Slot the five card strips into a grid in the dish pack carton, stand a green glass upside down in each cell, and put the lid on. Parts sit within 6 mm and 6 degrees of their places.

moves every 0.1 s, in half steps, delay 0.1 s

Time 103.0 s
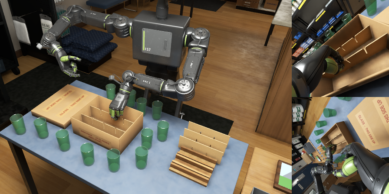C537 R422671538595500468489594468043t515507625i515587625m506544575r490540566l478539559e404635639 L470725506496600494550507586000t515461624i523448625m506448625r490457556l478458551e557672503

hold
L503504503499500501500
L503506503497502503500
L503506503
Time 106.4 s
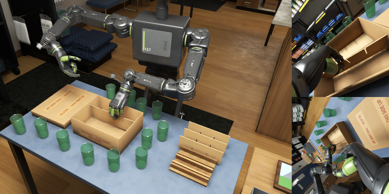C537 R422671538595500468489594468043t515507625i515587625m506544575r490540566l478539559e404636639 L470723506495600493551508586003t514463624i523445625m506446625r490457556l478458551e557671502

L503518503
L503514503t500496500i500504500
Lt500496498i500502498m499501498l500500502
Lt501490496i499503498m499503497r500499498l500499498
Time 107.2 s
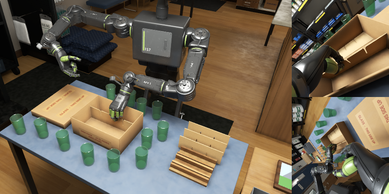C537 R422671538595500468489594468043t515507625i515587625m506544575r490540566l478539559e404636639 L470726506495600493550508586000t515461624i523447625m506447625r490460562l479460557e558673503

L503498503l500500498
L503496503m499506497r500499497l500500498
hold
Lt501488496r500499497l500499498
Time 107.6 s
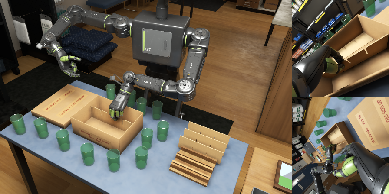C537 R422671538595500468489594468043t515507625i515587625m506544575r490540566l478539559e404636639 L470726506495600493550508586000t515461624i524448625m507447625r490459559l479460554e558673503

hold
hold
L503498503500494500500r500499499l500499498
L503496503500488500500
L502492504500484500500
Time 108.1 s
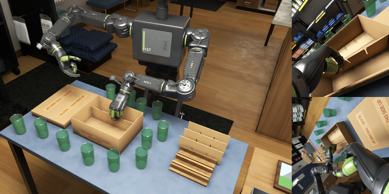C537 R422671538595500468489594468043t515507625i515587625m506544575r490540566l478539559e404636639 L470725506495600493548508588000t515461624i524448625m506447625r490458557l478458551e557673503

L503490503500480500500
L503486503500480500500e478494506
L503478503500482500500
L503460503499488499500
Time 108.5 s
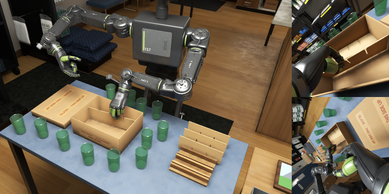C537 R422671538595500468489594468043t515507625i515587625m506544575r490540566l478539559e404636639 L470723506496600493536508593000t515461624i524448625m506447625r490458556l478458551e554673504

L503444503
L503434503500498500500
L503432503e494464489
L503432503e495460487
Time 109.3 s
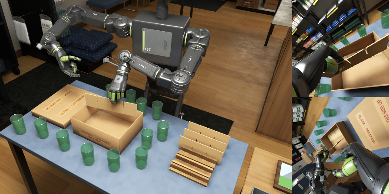C537 R422671538595500468489594468043t515507625i515587625m506544575r490540566l478539559e404635639 L470696506497600492531508595000t515461624i524448625m506447625r490458556l478458551e549660502

L503494503
hold
hold
L527502489500502500500
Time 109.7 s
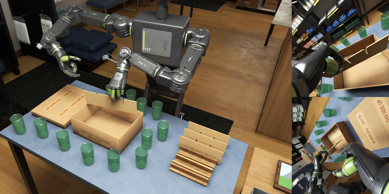C537 R422671538595500468489594468043t515507625i515587625m506544575r490540566l478539559e404635639 L470694506497600492531508595000t515461624i524448625m506447625r490458556l478458551e549660501

L553500473
L581498455501504501500e591498471
L602498442501506501500e619494470
L612498438501506501500e632494479
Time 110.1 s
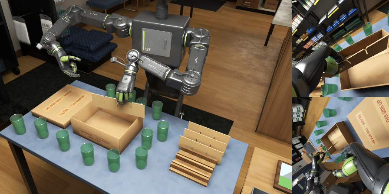C537 R422671538595500468489594468043t515507625i515587625m506544575r490540566l478539559e404636639 L486694496496600493534508594000t515461624i524448625m506447625r490458556l478458551e568659496

L612498438e634494492
L612498438500504500500
L610496436500506500500
L610498436501506499500
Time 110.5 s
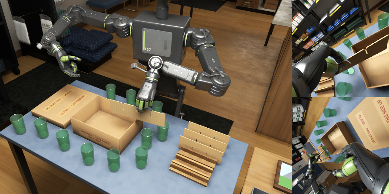C537 R422671538595500468489594468043t515507625i515587625m506544575r490540566l478539559e404635639 L510693482495600494538508592000t515461624i524448625m506447625r490458556l478458551e599657496

L613498436501504499500t502488496i499504498r499499499e617484536
L613498436501504501500e607478544
L611496435501504501500
L613498436500504500500
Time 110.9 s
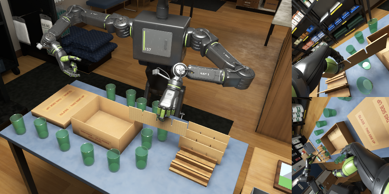C537 R422671538595500468489594468043t515507625i515587625m506544575r490540566l478539559e404635639 L534692467495600495541507591000t515461624i524447625m506447625r490457556l478458551e625652507

L612498438500506500500
L612498438501506501500
L610498436501504501500
L607502439500504500500
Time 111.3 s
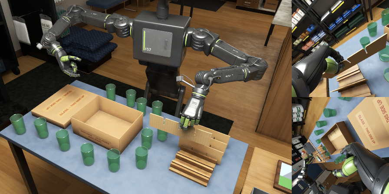C537 R422671538595500468489594468043t515507625i515587625m506544575r490540566l478539559e404636639 L555692454494600496544506589000t515461624i524447625m506447625r490457556l478458551e637649517

L596508445499504501500
L564526464499504501500
L534546485
L513560498e480520478
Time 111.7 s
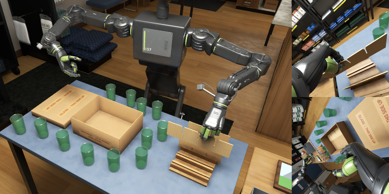C537 R423671538595500468489594468043t515507625i515587625m506544575r490540566l478539559e404636639 L572697443493600496547507588000t515461624i524447625m506447625r490457556l478458551e644648524

L503566503e477522475
L499566504e474526472
L502566504e472528471
L502552504500500500500
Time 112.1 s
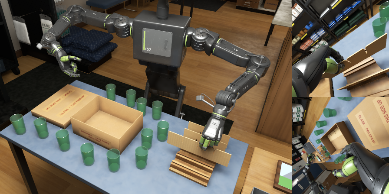C537 R422671537595500468489594468043t515507625i515587625m506544575r490540566l478539559e404635639 L573709443493600496547507588000t515461624i524447625m506447625r490457556l478458551e643650524

L502538504
L500518503
hold
hold
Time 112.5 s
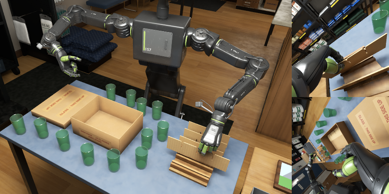C537 R423671537595500468489594468043t515507625i515587625m506544575r490540566l478539559e404636639 L573716443493600496547507588000t515461624i524447625m506447625r490457556l478458551e642653523

L502502504
L502502504
L502500504499500499500
L500500506498500496500
L497498506496502493500
L496498507494502492500
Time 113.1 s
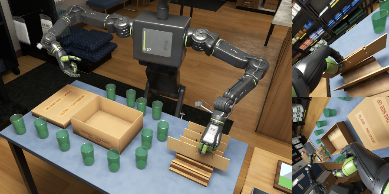C537 R423671538595500468489594468043t515507625i515587625m506544575r490540566l478539559e404636639 L572716443495600495547506588000t515461624i524447625m506447625r490457556l478458551e642653523

L497498509495502490500
L499500507497502492500
L500506506498502496500
L500510506499502499500
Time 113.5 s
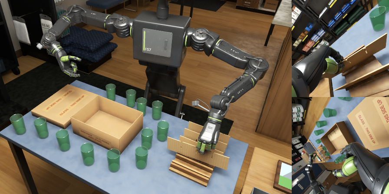C537 R422671538595500468489594468043t515507625i515587625m506544575r490540566l478539559e404636639 L572715444502600492549506587000t515461624i524447625m506447625r490457556l478458551e641653522

L502512504
L502512504
L502512504
L502512504
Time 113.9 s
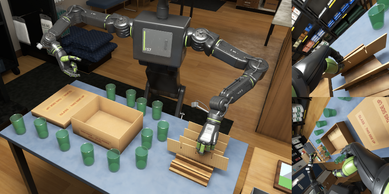C537 R423671538595500468489594468043t515507625i515587625m506544575r490540566l478539559e404636639 L572718444502600492550506586000t515461624i524447625m506447625r490457556l478458551e641654522

L503514503
L501514501
L501512501501500501500
L503512503502500504500
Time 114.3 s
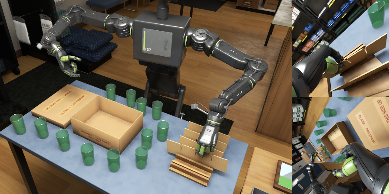C537 R422671538595500468489594468043t515507625i515587625m506544575r490540566l478539559e404636639 L572720444502600492550506586000t515461624i524447625m506447625r490457556l478458551e641655522

L503512503502500504500
L504512504502498504500
L502512504503498506500
L503512503503500506500
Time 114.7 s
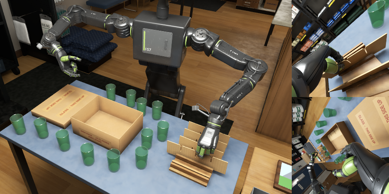C537 R423671538595500468489594468043t515507625i515587625m506544575r490540566l478539559e404636639 L572722444499600493549506587000t515461624i524447625m506447625r490457556l478458551e641655522

L503510503
L503508503500500503500
hold
L502502504500500500500
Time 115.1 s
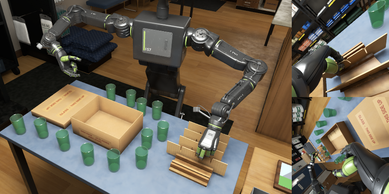C537 R422671538595500468489594468043t515507625i515587625m506544575r490540566l478539559e404636639 L572724443496600495549507587000t515461624i524447625m506447625r490457556l478458551e641656522

hold
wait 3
L499502504
hold
hold
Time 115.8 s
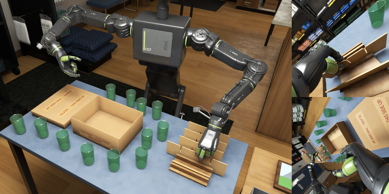C537 R422671538595500468489594468043t515507625i515587625m506544575r490540566l478539559e404636639 L572724443496600495549506587000t515461624i524447625m506447625r490457556l478458551e641656522

hold
Lt501494498i499502499m500503498
Lt499500500i500501500m500501500
Lt500502500i500498500m500498500
Lt500504500i500496500m500496500
Lt500509500i501489500m500489500r500501502l500501501
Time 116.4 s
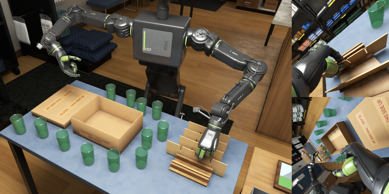C537 R422671538595500468489594468043t515507625i515587625m506544575r490540566l478539559e404636639 L572724443496600495549506587003t515463624i524445625m507445625r490457556l478458551e641656522

Lt500509500i500491500r501503503l501502505
Lt500505500r500502506l500501504
Lr500501504l501502504
Ll501501504
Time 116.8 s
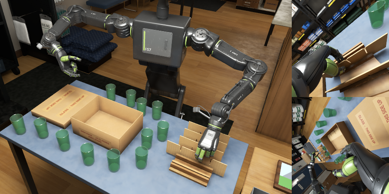C537 R422671538595500468489594468043t515507625i515587625m506544575r490540566l478539559e404636639 L572724443496600495549506587020t515471624i524436625m507436625r490460560l478460555e641656522

Lr500500502l501501504
L500500503r500500502
L500496503r500500502
L502484504r500500502l500500501
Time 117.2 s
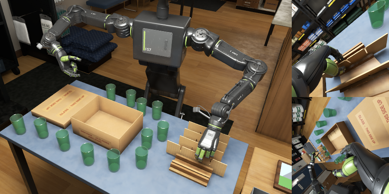C537 R422671538595500468489594468043t515507625i515587625m506544575r490540566l478539559e404636639 L572724443496600495549507587020t515471624i524436625m507436625r490460563l479461559e641656522

L502466504r500500502
L502448504r500500502
L502438504
L502444504
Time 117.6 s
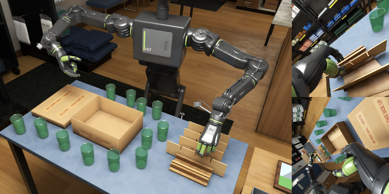C537 R423671538595500468489594468043t515507625i515587625m506544575r490540566l478539559e404636639 L572715443496600495549507587020t515471624i524436625m507436625r490460565l478461559e642653523

L500458503
L500476503
L500490503
hold
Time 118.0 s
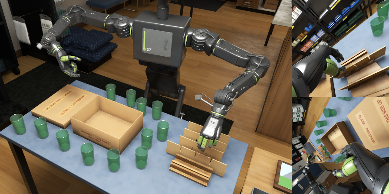C537 R422671538595500468489594468043t515507625i515587625m506544575r490540566l478539559e404636639 L572707444496600495549506587020t515471624i524436625m507436625r490460566l478461559e643651523

L503502503
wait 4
L503502503
hold
hold
hold
Rt505503500i500503500
Rt531519499i502515498m499502516r500499504l500500501
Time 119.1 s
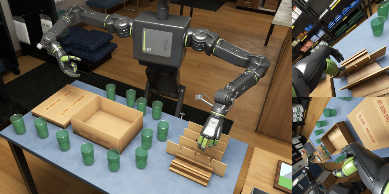C537 R422671538595500468489594468043t515507625i515587625m506544575r490540566l478539559e404636639 L572707443496600495549506587020t515471624i524436625m507436625r490460566l478461559e643651523

Rt552544486i506539487m498526544r498509534l500500516
Rt549565468i508545479m498578545r494550554l493522541
Rt519573455i509534479m499599515r493594533l481565536
Rt490558460i506518486m500583482r494595497l479577512
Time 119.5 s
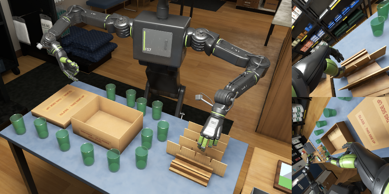C537 R422671538595500468489594468037t573558605i521629611m504592627r486565614l477547591e404636639 L572707443496600495549506587020t515471624i524436625m507436625r490460566l478461559e643651524

Rt482533478i504509492l487558488
Rt488512493i502503497m500512490r500518486l496523487
Rt495497506i502493506m500482512r500495504l500505496
Rt493488514i502481515m500424520r503452522l503478513
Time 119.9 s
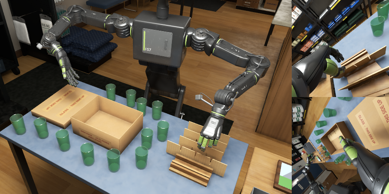C537 R422671538595500468489594468029t558603575i527640600m504652604r483642600l459618590e404636639 L572707443496600495549506587020t515471624i524436625m507436625r490460566l478461559e643651523

Rt485482517i502476517m501393484r506407501l513435508
Rt477481515m501414448r507407454l518422475
Rm501462446r505444442l513446452
Rt490495500i500494503r502487461l508483458
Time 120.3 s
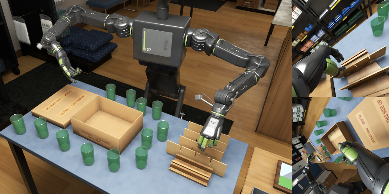C537 R423671538595500468489594468000t539583595i529616618m505540583r490539585l473542585e404636639 L572707443496600495549506587020t515471624i524436625m507436625r490460566l478461559e643651523

Rt496498499i500494503m500499493r500500489
Rt500498499m500501494r500501494l501501495
R506506497499498507500r500501495
R512514484496492518500
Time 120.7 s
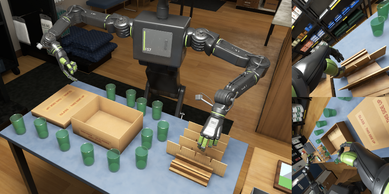C537 R423671537595501468489594468000t533579594i529610621m505540566r490537561l478538555e404636639 L572707443496600495549506587020t515471624i524436625m507436625r490460566l478461559e643651523

R525522468494482533500t500499500r500501499
R536532454491474547500
R541538445490470557500
R545538444490468560500
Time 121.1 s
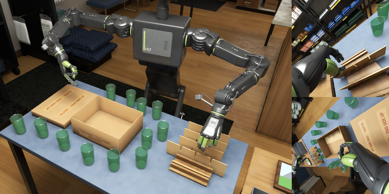C537 R428677529595527482468586459000t533578594i529610621m505540564r490538559l478538555e400640628 L572707443496600495549506587020t515471624i524436625m507436625r490460566l478461559e643651523

R545538444490468560500
R545540444490470560500e487528383
R547540445487470560500
R547540445487470560500
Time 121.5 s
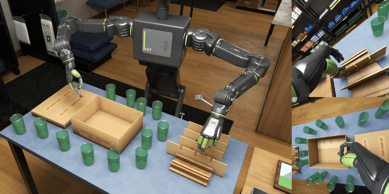C537 R437687517576565500446562443000t533578594i529610621m505540564r490538559l478538555e397645609 L572707443496600495549506587020t515471624i524436625m507436625r490460566l478461559e643650524

R547542448490470560500
R548542446490468560500
R548544446490468560500
R547544448487470560500
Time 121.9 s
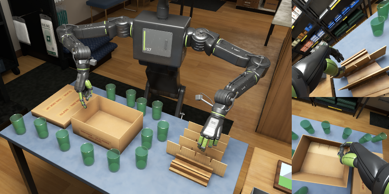C537 R447697504539592508442531425000t533578594i529610621m505540564r490538559l478538555e401650585 L572707443496600495549506587020t515471624i524436625m507436625r490460566l478461559e643650524

R541538456489474553500
R532530469493480537500e540510417
R518520484495488523500e528506447
R506510497
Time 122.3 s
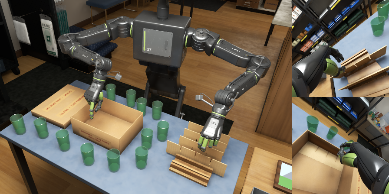C537 R453704496507600505449508415000t533578594i529610621m505540564r490538559l478538555e406652571 L572707443496600495549506587020t515471624i524436625m507436625r490460566l478461559e643650524

hold
hold
R499500504500500500500
R502504504
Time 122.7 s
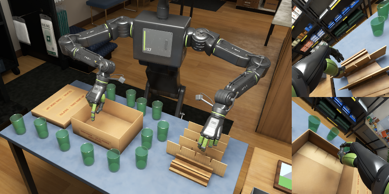C537 R454705495503600504450505414000t533578594i529610621m505540564r490538559l478538555e407652569 L572707443496600495549506587020t515471624i524436625m507436625r490460566l478461559e643650524

R506512508
R510522512
R512532514
R509538511
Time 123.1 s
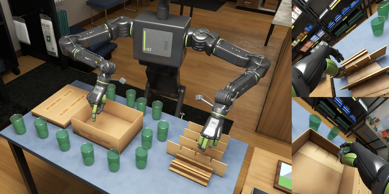C537 R455709496502600504450505414000t533578594i529610621m505540564r490538559l478538555e408654569 L572707443496600495549506587020t515471624i524436625m507436625r490460566l478461559e643650524

R503542508
R500544506
R500544503
R500544503
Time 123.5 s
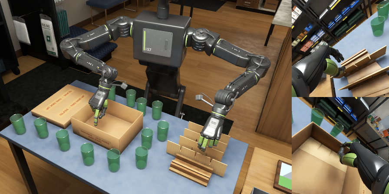C537 R456718497502600504450505414000t533578594i529610621m505540564r490538559l478538555e409659569 L572707443496600495549506587020t515471624i524436625m507436625r490460566l478461559e643650524

R500544506
R499544504e514516485
R499544504500500500500
R499544504
